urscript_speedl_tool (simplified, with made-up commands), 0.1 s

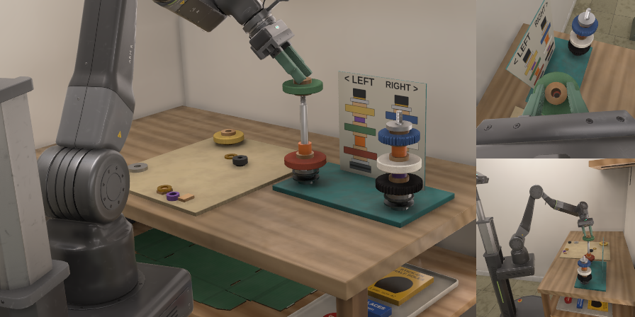R 110 367 1610, 60 77 -23, -36 0 -93, 36. Base. Camera 617, -2 32 95, 100 6 0

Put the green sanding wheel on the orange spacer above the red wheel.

speedl(in_tool([-0.031, 0.000, 0.037, 0.00, 0.00, 0.00]), a=5)
rq_move(191)
set_base([0.000, 0.000, 0.00])
